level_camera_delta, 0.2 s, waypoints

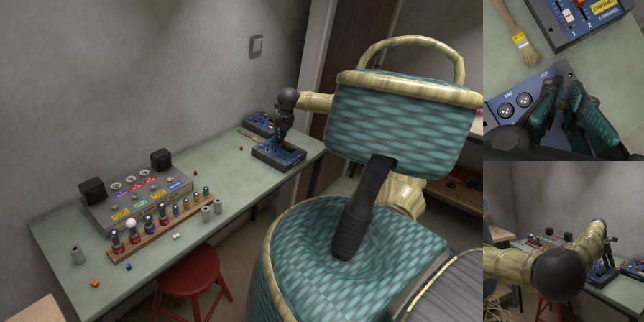R 204 664 1125, 0 94 34, 100 0 0, 12. Base. Camera 741, 3 59 81, 100 -5 0

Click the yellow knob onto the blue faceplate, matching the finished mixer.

R500509501500500500488 B500500500
